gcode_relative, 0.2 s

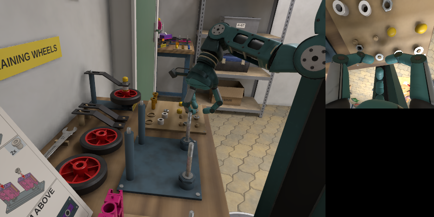R 204 -255 25, 0 0 -100, -97 -24 -1, 30, tips 0 -24 136, 20 11 136, -20 11 137. Base. Camera 615 217 329, -46 -78 -43, -87 49 4

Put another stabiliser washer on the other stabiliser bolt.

G91 G1 X1.1 Y-0.8 Z-8.7 A0.0 B0.0 C0.0 S29.5
